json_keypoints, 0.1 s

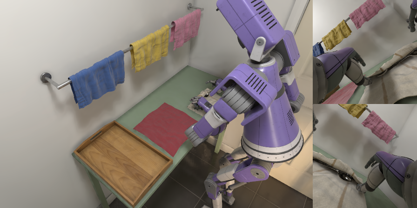R 376 -290 44, 78 -1 -62, 62 0 78, 41, tips 17 9 124, 15 85 125, 7 44 74, -10 41 66. L 368 -78 43, 79 -1 -62, -62 1 -79, 29, tips 15 -16 125, 15 -77 125, 6 -44 74, -10 -40 66. Base. Camera -116 832 972, 49 -55 -68, -76 -65 -2
{"right": {"points": [281.7, -289.5, 118.5, 357.0, -290.1, 20.2, 394.7, -290.3, 67.9], "thumb": [17.3, 8.7, 123.5], "index": [15.3, 85.2, 125.3], "middle": [6.6, 43.7, 73.9], "ring": [-9.9, 40.7, 65.7]}, "left": {"points": [273.9, -76.7, 117.0, 353.2, -77.5, 23.6, 383.6, -77.9, 62.4], "thumb": [15.2, -16.1, 124.8], "index": [15.2, -76.9, 125.4], "middle": [6.5, -43.8, 74.0], "ring": [-10.0, -40.2, 66.4]}, "base": [0.0, 0.0, 0.000]}

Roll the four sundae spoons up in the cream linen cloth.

{"right": {"points": [276.5, -290.0, 135.4, 345.5, -289.3, 32.8, 385.9, -289.5, 77.7], "thumb": [15.6, 8.6, 123.8], "index": [15.0, 84.6, 125.4], "middle": [6.7, 43.7, 74.1], "ring": [-9.9, 40.7, 65.0]}, "left": {"points": [268.5, -76.3, 133.2, 341.5, -78.4, 34.9, 374.2, -78.8, 71.4], "thumb": [15.1, -15.7, 124.8], "index": [14.8, -76.4, 125.5], "middle": [6.5, -43.9, 74.1], "ring": [-10.0, -40.2, 66.5]}, "base": [-0.1, 0.0, 0.000]}
